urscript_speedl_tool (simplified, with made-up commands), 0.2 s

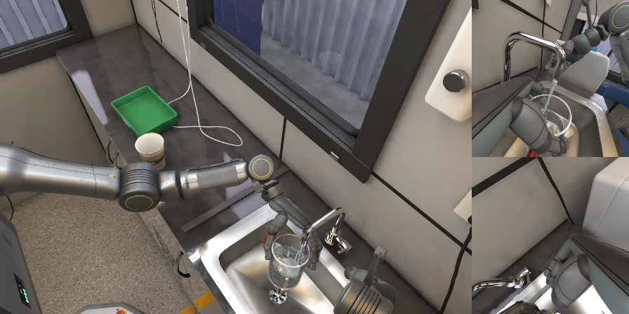R 268 802 320, -18 68 71, 85 47 -24, 0, tips 25 52 96, 21 56 148, 7 52 88, -12 48 79, -26 46 71. L 124 857 381, -17 64 -75, -97 4 25, 92, tips 24 -3 147, 25 -118 150, 3 -108 150, -16 -106 145, -37 -92 131. Camera 907, -1 76 65, 100 2 0

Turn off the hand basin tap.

right: speedl(in_tool([-0.004, -0.002, 0.188, 0.00, 0.00, 0.00]), a=5)
right: rq_move(255)
right: set_thumb([0.000, 0.000, 0.000])
right: set_index([0.000, 0.000, 0.000])
right: set_middle([0.000, 0.000, 0.000])
right: set_ring([0.000, 0.000, 0.000])
right: set_little([0.000, 0.000, 0.000])
left: speedl(in_tool([0.000, 0.000, 0.000, 0.00, 0.00, 0.00]), a=5)
left: rq_move(81)
left: set_thumb([0.000, 0.000, 0.000])
left: set_index([0.000, 0.000, 0.000])
left: set_middle([0.000, 0.000, 0.000])
left: set_ring([0.000, 0.000, 0.000])
left: set_little([0.000, 0.000, 0.000])
